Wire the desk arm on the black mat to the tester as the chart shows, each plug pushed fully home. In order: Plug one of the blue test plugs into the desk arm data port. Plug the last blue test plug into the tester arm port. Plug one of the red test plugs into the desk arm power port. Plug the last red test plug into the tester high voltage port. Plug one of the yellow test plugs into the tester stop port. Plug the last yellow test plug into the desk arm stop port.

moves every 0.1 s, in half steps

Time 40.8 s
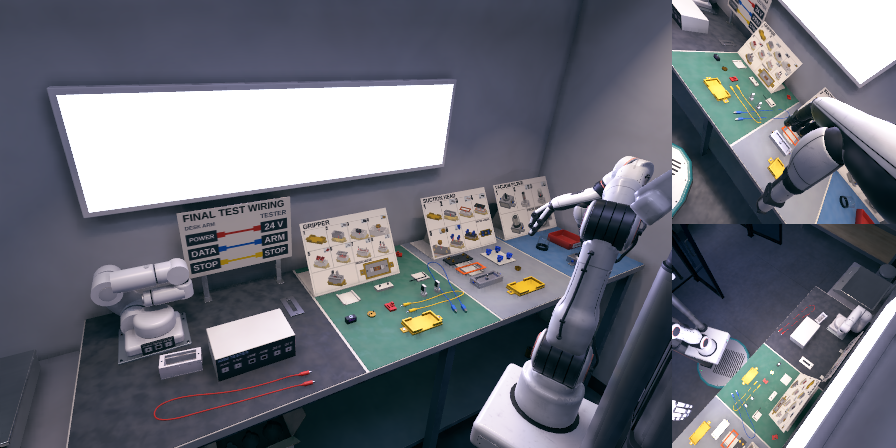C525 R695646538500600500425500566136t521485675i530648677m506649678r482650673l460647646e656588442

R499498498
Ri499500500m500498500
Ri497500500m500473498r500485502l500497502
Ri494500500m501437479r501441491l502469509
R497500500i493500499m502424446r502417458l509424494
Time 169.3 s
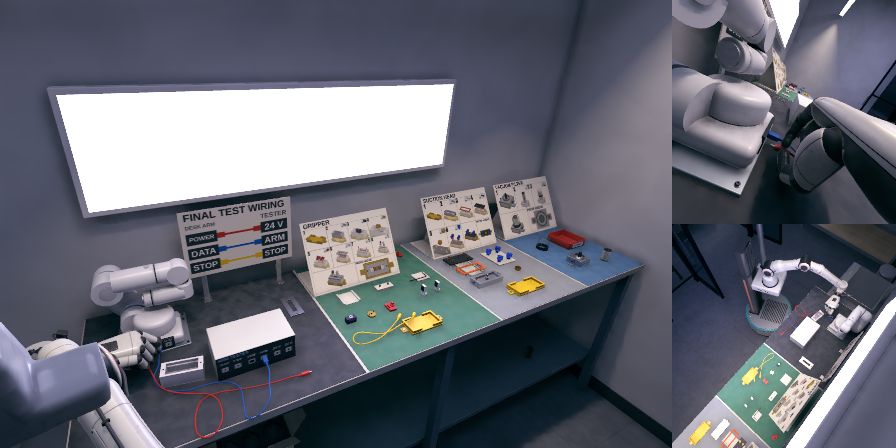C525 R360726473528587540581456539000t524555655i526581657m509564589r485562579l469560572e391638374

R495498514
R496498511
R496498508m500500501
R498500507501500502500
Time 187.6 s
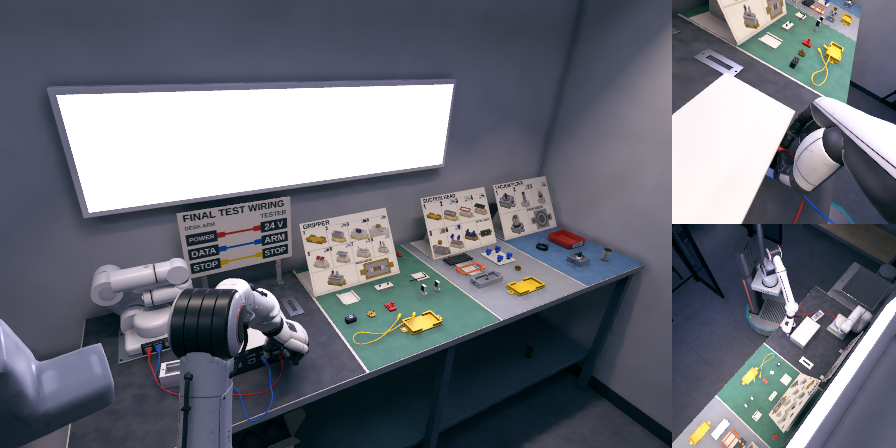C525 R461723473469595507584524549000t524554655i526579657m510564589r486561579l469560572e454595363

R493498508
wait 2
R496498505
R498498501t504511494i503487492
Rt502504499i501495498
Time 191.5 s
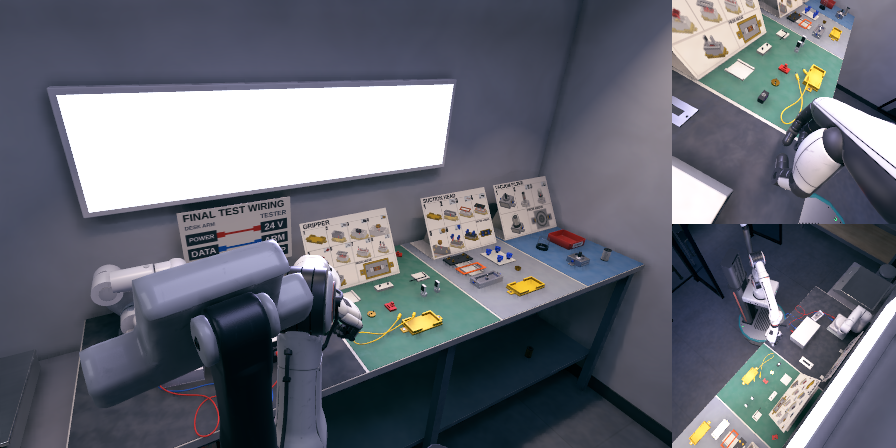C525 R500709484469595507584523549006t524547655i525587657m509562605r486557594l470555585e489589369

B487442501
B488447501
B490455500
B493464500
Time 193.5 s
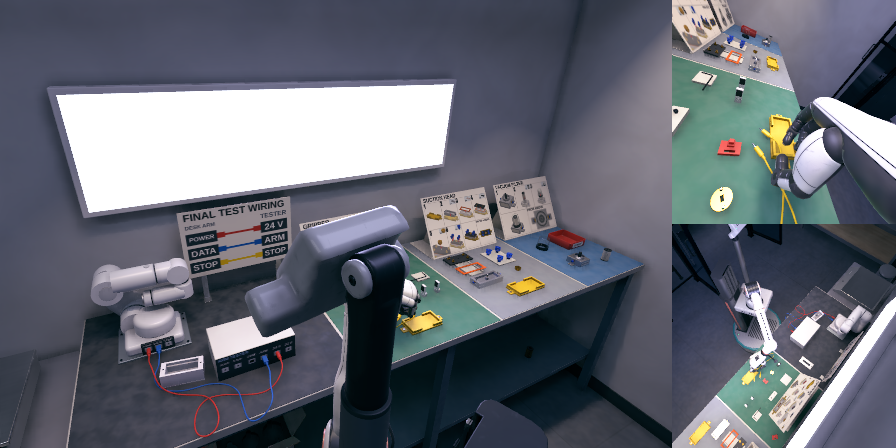C525 R563716524511597521599488505008t524546655i525588657m509562605r486557594l470555585e517601416

R513526508503510490500
R503512500501506494500
hold
hold
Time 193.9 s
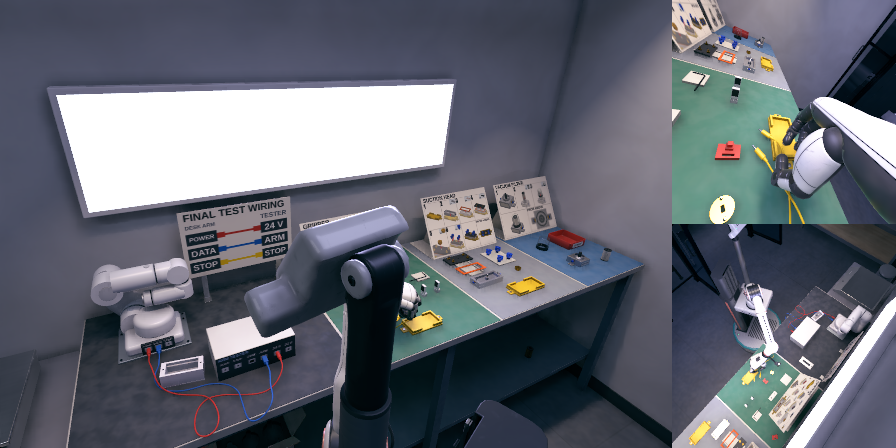C525 R564719525515597520599485501008t524546655i525588657m509562605r486557594l470555585e516605420

hold
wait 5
R499502508502498499500
R500506520
R500518530500496500500
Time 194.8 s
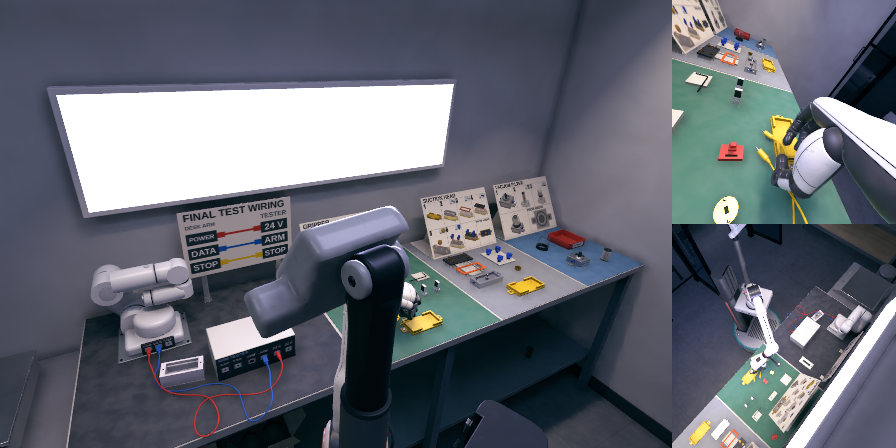C525 R564720527515597521599484501008t524546655i525588657m509562605r486557594l470555585e516606422

R500528530
R500536523
R498538511503498500500
R498534504
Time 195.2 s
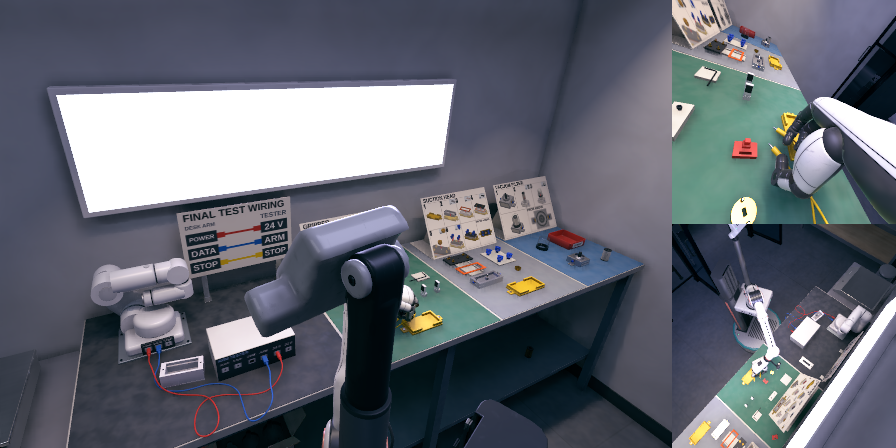C525 R564728532514597521599485503008t524546655i525588657m509562605r486557594l470555585e517612428

R499526498
R499514498
R500506497
hold
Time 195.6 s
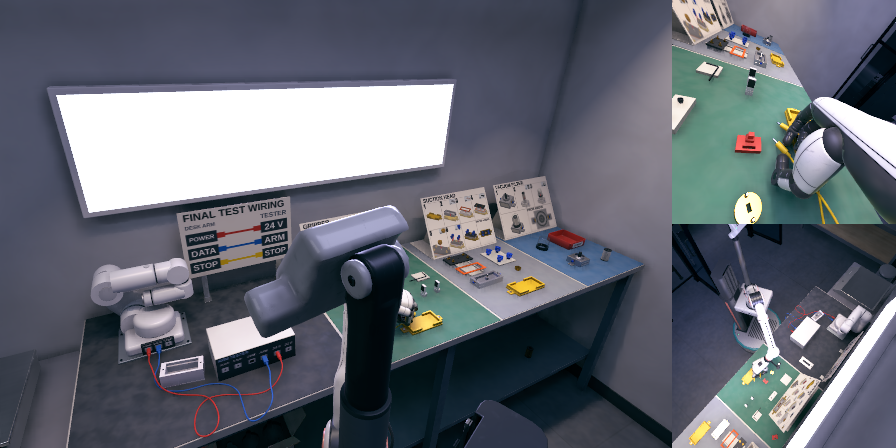C525 R564731533514597522599485503007t524546654i525588657m509562605r486557594l470555585e517613430

hold
Rt500502500i500496499
Rt500505500i500494499
hold
Ri501495500
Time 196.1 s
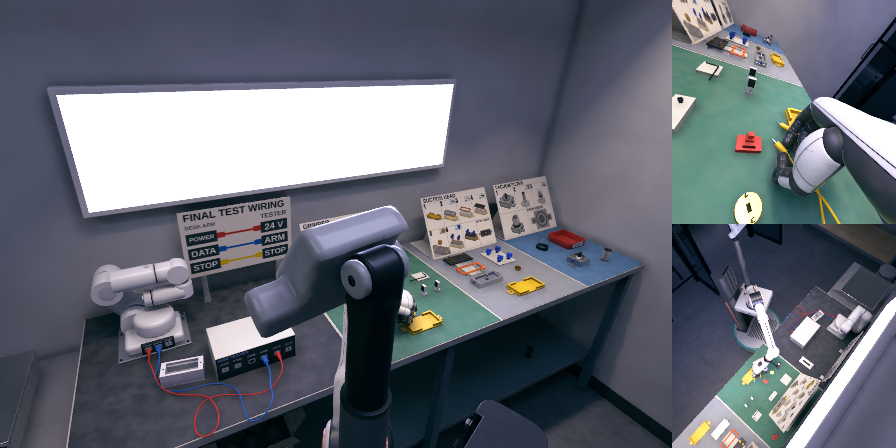C525 R564732533514597522599485503001t524550654i525583656m509562605r486557594l470555585e517613430

Rt500502501i501495500
Ri501495500
Rt500500499i500498499
R500496497t501504498i501496497m500500497r500501497l500500498
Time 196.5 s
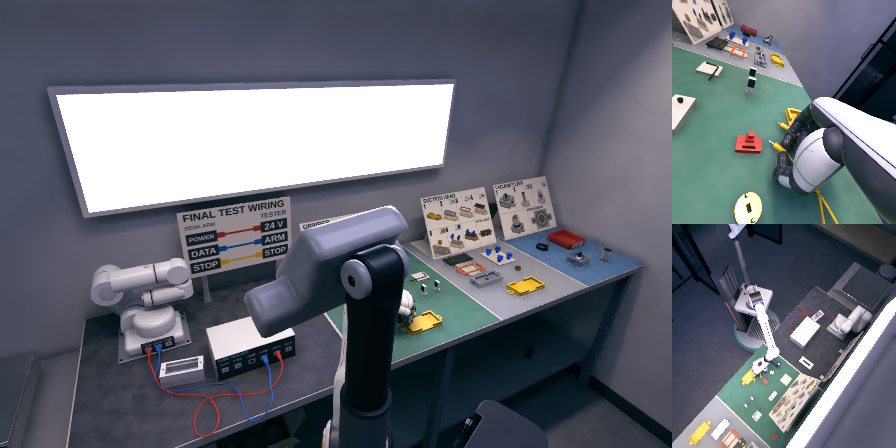C525 R564732533514597522599485503000t524551654i526580657m509562605r486557594l470555585e517613430

R500488497m500500496r500500496l500500496
R500474497t501505498i501495498m500500495r500500496
R500466497m500500496r500501496l501501497
R500464497t500506498i500495498m500500496r500500496l501501497
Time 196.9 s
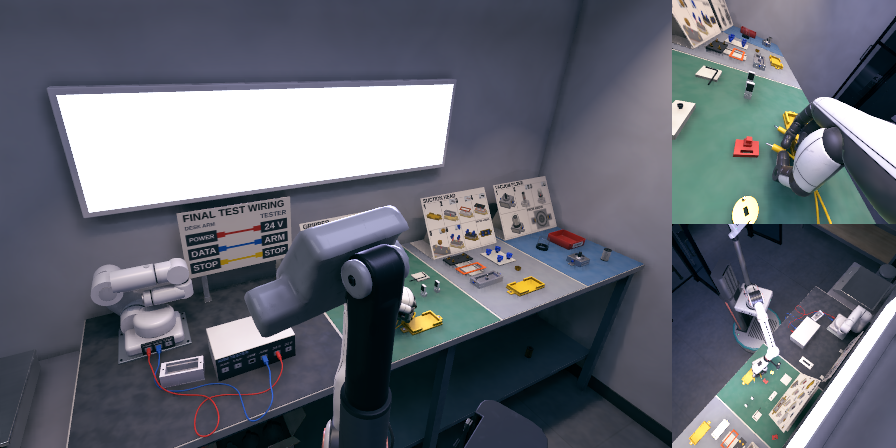C525 R564727532514597522599485503000t525552654i527578656m509562600r486557589l470556580e517611428

R499464498t501507497i501494497m500500496r500501496l501501497
R499472498t501508497i501493497m500500496r500501496l501501497
R499482498m500500496r500501496l500501497
Rm500500496r499501496l500501497
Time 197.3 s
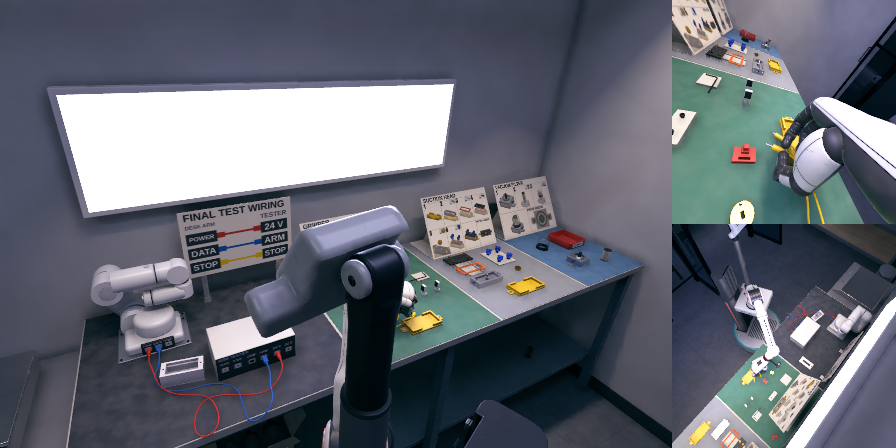C525 R564722533514597522599485503000t524552654i526578656m509562594r486558584l470557576e517609426

Rm500500496r499501497l500501497
R500498497
Rm500502498r500502498l500501498
hold
hold
